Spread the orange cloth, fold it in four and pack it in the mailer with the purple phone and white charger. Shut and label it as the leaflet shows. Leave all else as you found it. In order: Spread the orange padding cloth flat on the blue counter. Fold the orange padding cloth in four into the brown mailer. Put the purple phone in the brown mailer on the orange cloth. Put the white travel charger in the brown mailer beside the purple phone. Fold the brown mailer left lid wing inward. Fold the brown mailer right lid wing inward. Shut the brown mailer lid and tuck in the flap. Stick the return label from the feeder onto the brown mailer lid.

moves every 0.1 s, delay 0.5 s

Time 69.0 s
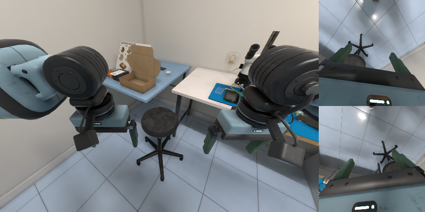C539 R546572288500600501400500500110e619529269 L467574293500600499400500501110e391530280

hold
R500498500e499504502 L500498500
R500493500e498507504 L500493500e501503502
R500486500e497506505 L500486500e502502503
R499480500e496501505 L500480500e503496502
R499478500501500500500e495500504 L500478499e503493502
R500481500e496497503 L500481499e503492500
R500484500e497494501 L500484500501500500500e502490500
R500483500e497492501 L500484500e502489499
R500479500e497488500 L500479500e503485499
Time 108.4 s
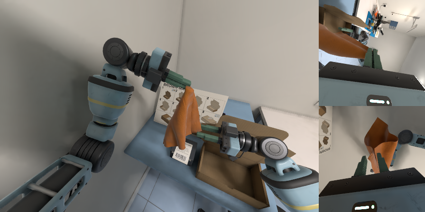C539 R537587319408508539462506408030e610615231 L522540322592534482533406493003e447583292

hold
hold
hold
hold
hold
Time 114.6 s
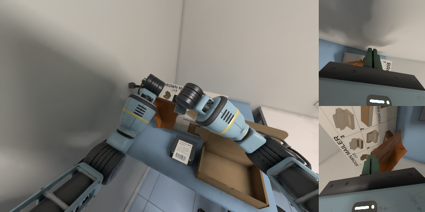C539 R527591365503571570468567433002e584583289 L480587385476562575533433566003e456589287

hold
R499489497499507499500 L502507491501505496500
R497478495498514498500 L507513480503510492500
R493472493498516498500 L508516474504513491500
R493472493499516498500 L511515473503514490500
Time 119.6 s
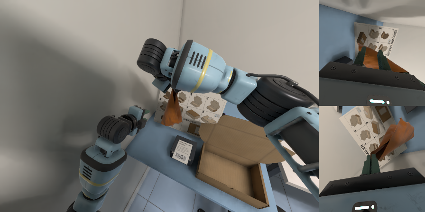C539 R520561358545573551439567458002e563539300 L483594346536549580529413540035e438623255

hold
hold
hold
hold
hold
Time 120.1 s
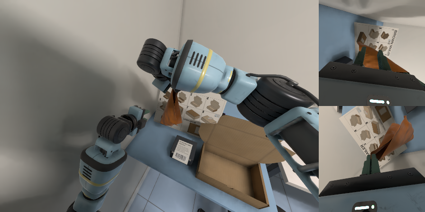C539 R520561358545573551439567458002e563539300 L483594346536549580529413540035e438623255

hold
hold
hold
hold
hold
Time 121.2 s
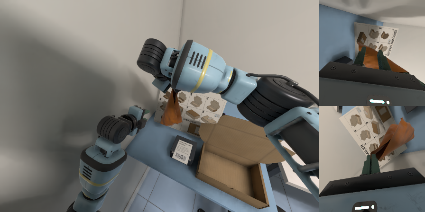C539 R520561358545573551439567458002e563539300 L483594346536549580529413540035e438623255

hold
hold
hold
R496500496499508504500e492490499 L504502494499497503495
R491500493497516508500e482482498 L507504488499494506500
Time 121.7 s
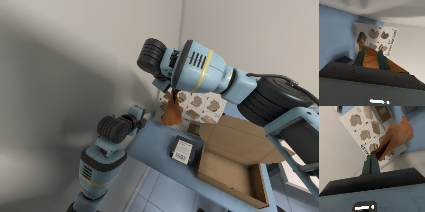C539 R520561358545573551439567458002e563539300 L483594346536549580529413540035e438623255

R488500491496519509500e477481497 L509505485499493506500
R488501491496519509500e477485497 L508505485499493506500
R488500491496519509500e479487496 L509503486499493506500
R488500491496519509500e481489495 L509505486499493506500
R488500491496519508500e481490494 L509505485499493506500
R487499491496519508500e480492494 L508504485499493507500
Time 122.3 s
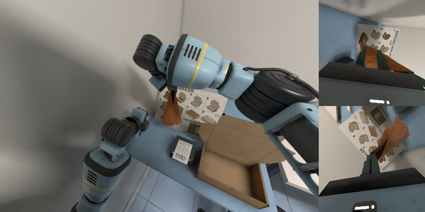C539 R517562357547578542428561467002e559535300 L485595343529551581532415543030e440623254

R486500491497518509500e482494496 L509504485499493507500
R486500491497519509500e483494495 L509504485499493506500
R487500492496519509500e483497495 L509504485499493506500
R488500492496517508500e485497496 L508504486499493506500
R492500495498511505500 L505503491
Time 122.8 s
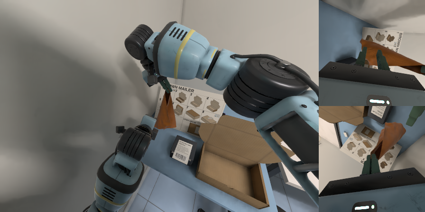C539 R511561352545587521413548489002e548528297 L489597335514555582535419548030e447624251

L502501497500498501500
hold
hold
hold
Le492499508
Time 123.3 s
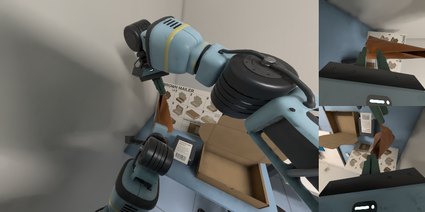C539 R504562347533594500408532520002e539526294 L494600327495557582537425555030e454623249

Le481496520
Le475492527
L499500501e474489528
Le475487527
L499501500e478487525
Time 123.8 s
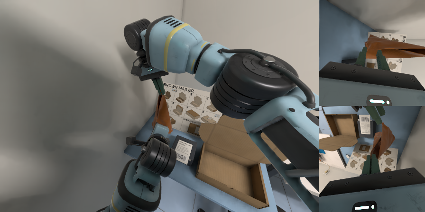C539 R503562347532595499408532521002e538526294 L494600327494557582537425555030e455623248

Le486491516
hold
hold
hold
hold
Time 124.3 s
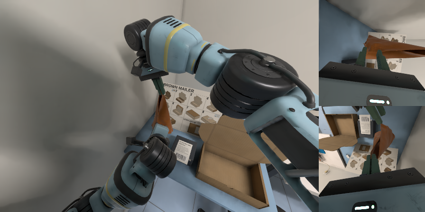C539 R503562347532595499408532521002e538526294 L494600327494557582537425555030e443619261

L500500500501493490500
L500500500501486480500
L501500500502484476500
L501500500502484476500
L500500500502483476500
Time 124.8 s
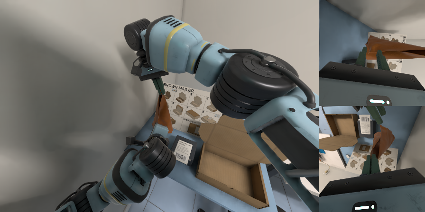C539 R503562347532595499408532521002e538525294 L494600327494557582537425555030e439616265

L500499500502483476500
L501500500502483476500
L501500499502485478500
L500500500501491486500
hold
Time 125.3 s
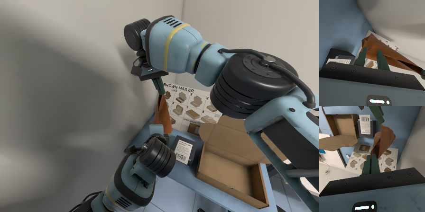C539 R503562347532595499408532521002e538526294 L494600327495557582492418557030e445620258

L499500500500499500500
hold
hold
hold
hold
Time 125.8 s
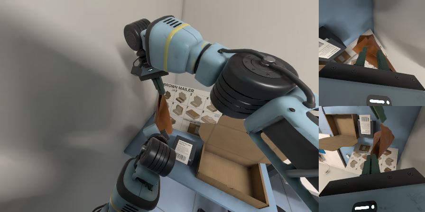C539 R503562347532595499408532521002e538526294 L494600327495557582451427548030e453623250

hold
hold
hold
hold
hold
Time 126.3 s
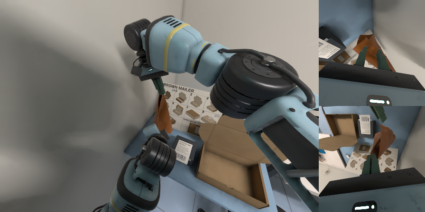C539 R503562347532595499408532521002e538526294 L494600327494557582451427548030e453623250

hold
hold
hold
hold
Le494499506
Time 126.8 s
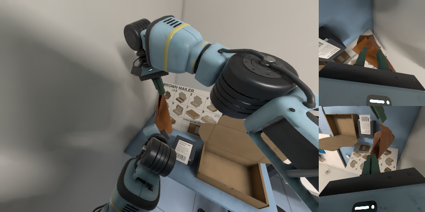C539 R503562347532595499408532521002e538526294 L494600327494557582451427548030e453623250

Le484496516
Le477493523
Le476490526
L500501500500500500500e477488525
L499500501e482489520
Le491494510
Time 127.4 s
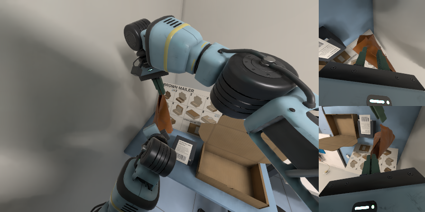C539 R503562347532595499408532521002e538526294 L494600327494557582452427548030e452623251

L500500500
hold
hold
L501501500503495491506
L503503501506490483500
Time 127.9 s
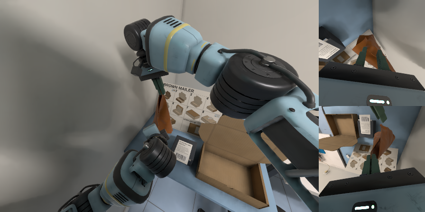C539 R503562347532595499408532521002e538526294 L494600327494557582452427547030e441618263

L504503502507488480500
L503502502507488479500
L503502502507488479500
L503503502506488480500
L503503501506488480500e507507485
L502503501507488480500
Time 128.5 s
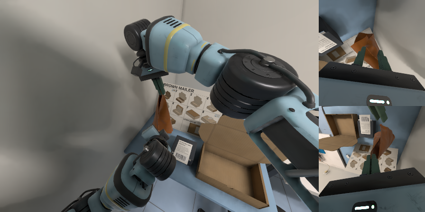C539 R503562347532595499408532521002e538526294 L495601327495554584436433538036e441619261

L502502501507488480500
L503502501507488479500
L502503502507488480500
L502503501506489481500
L501501501504493488500
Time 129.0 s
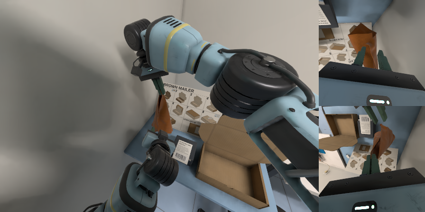C539 R503562347532595499408532521002e538525294 L496602328494545589409461513036e446624251

hold
L500500500
hold
hold
hold
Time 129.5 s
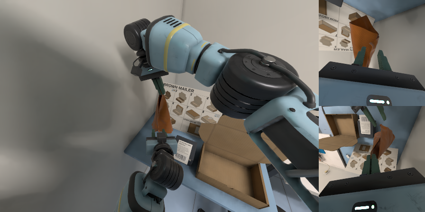C539 R503561347532595499408532521002e538525294 L497603329489538592401497489036e451626242

L500503507
L499507514
L499509517e495498509
L499508515
L499505509
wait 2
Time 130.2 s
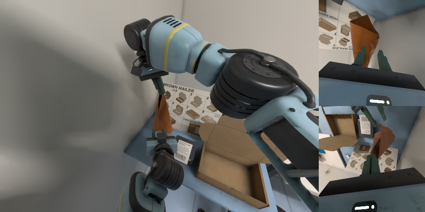C539 R503561347532595499408532521002e538526294 L497604330488537592401498488036e452626242

L500500500500500500464
hold
hold
hold
hold
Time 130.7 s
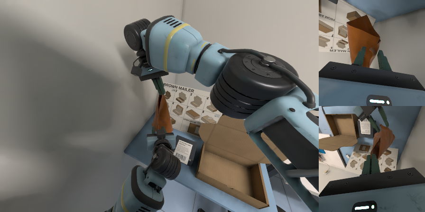C539 R503562347532595499408532521002e538526294 L497607336488537592401498488036e450626245

hold
hold
hold
hold
hold
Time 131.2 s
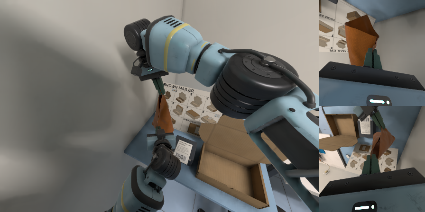C539 R503562347532595499408532521002e538526294 L497607336488537592401498488002e450626245

hold
hold
hold
R507505510507492499500e518494504 L498493505501498507500
R515510520513485498500e535492507 L496486510503496515500
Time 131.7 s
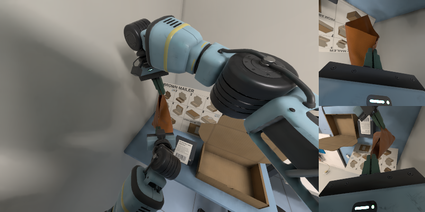C539 R503562347532595499408532521002e538526294 L497607336488537592401498488002e450626245

R519511523515482498500e540494507 L496485512503495518500
R516509522515482498500 L496486512503495518500
R513507520516482498500 L494486512503495518500
R511507517515481498500 L494489511503496518500
R510508514511480498500 L495491512502497518500
R510509512506478497500 L494493513500497518500
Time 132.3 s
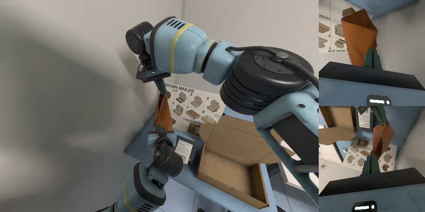C539 R505563350534594509407532516002e546524296 L496605338484535592401491486002e452624249

R510510512503477496500 L494495514498498518500
R511510511502476495500 L494497515496500518500e494491517
R511511509501476495500 L493500517495501518500
R511512508501476495500 L493502519494501518500
R510512507501477495500 L493504519494501518500
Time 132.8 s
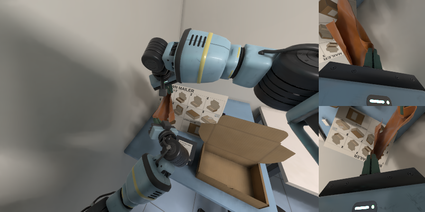C539 R513568362527584548407536489002e565523297 L493598345466520592413456477002e453619257

R510511506502477496500 L493504518495501518500
R509511505502476496500 L492504517495500518500
R509511505501476495500 L492504518495500518500
R507509504501477495500 L493505517494501518500
R507510503501477495500e517504494 L493505517494501518500
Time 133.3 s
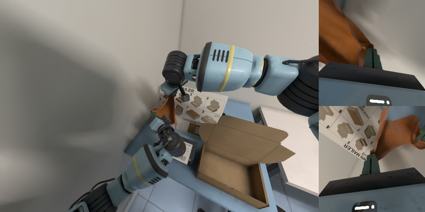C539 R519574367510580559424545452002e580527296 L490597354460514590433428481002e450615266

R508510504502476495500 L493504517495501518500
R508508504502478496500 L494504516495501516500
R505506502501486497500 L496503510497500510500
hold
hold
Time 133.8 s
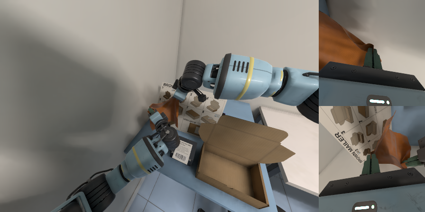C539 R524580370490578562456552427002e593533293 L486599363457508590461408490002e447611271

hold
hold
hold
hold
Le505505494
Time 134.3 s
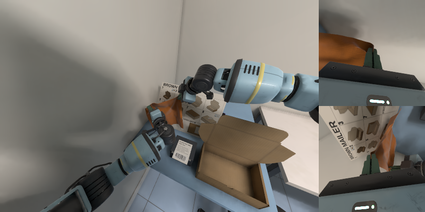C539 R527583371477578559483556419002e599535291 L484601369456504590483401497002e445608275

L501500500e511509488
Le514510485
L501499500500500501500e515509485
Le511506489
hold
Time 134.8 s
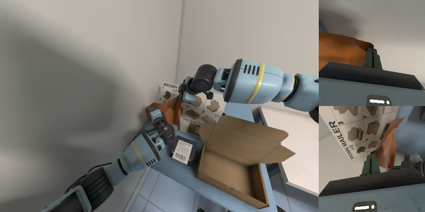C539 R527583371477578559483556419002e599535291 L484601369456504590483402496002e446608275

hold
L500501500
hold
hold
R500503498501503499500 L499496508491504504500
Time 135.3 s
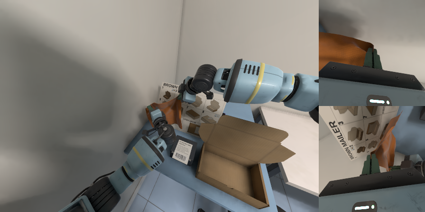C539 R527583371477578559483556419002e599535291 L484601369456504590483401497002e452612268

R500507495502506498500 L497493517482508509500
R500508494503507497500 L496490520478510511500
R500507495503507497500 L497491519478510511500
R500507495503508497500 L497491519478510510500
R500508495503508497500 L496492519478510510500
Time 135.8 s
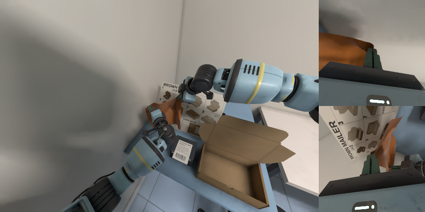C539 R527583371477578559483556419002e599535291 L484601369456504590483401497002e452612268

R500508495503508497500 L495491518478509511500
R501507495503508497500 L495491518478509511500
R501507495503507497500e492498503 L496491517478510510500
R500507495503507498500 L496491516480509510500
R500503497 L497494509488506506500
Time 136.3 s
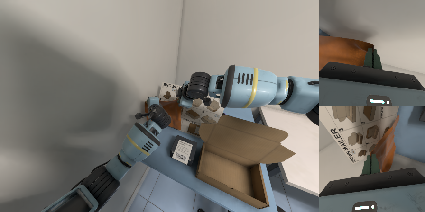C539 R527587368489575565475561425002e597535292 L482597379469532590504406535002e451605276

L498498503496502502500
hold
hold
R500500500
hold
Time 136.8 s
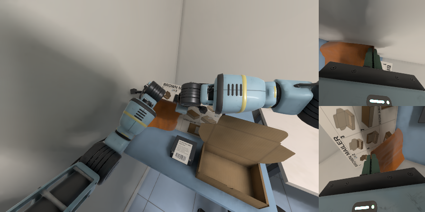C539 R527591366502572570468566432002e593536294 L480592389475560576530430565002e453588289

hold
hold
hold
hold
hold
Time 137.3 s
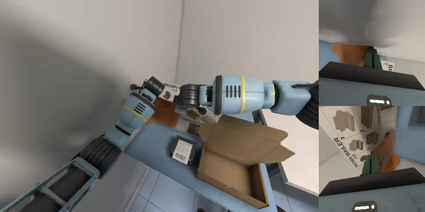C539 R527592365503572570468567433002e592536294 L480591390476563574533433567002e453585290

hold
hold
hold
hold
hold
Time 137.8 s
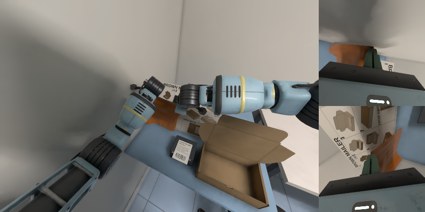C539 R527592365503572570468567433002e592536294 L480591390476563574533433567002e453585290

hold
hold
hold
hold
hold
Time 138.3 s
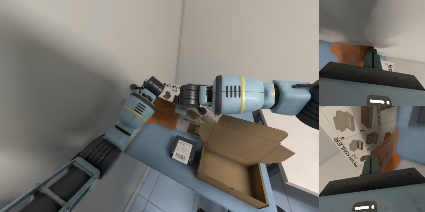C539 R527592365503572570468567433002e592536294 L480591390476563574533433567002e453585290

hold
hold
hold
hold
hold
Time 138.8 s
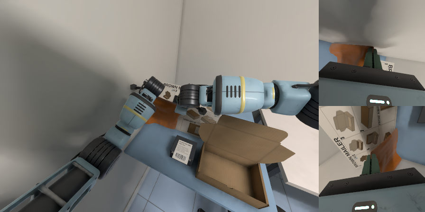C539 R527592365503572570468567433002e592536294 L480591390476563574533433567002e453585290

hold
hold
hold
hold
hold
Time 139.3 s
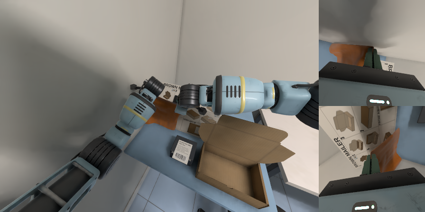C539 R527592365503572570468567433002e592536294 L480591390476563574533433567002e453585290

hold
hold
R502503502 L501504507505499498500
R504506504 L504508514509499496500
R505508506 L505510517511500496500
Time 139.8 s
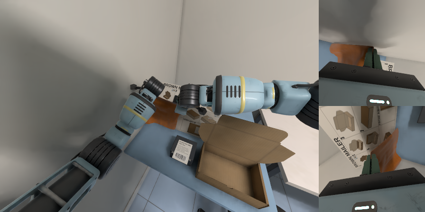C539 R527592365503572570468567433002e592536294 L480591390476563574533433567002e453585290

R503509503 L504510514510500496500
R495513487499501500500 L494513494502498499500
R488516471497501501500 L483516472494495503500
R484518463495500502500e497506502 L477518462491494505500
R484519462495500502500e496505502 L477519460490494505500
R485522464495500502500e494508503 L477520462489494505500
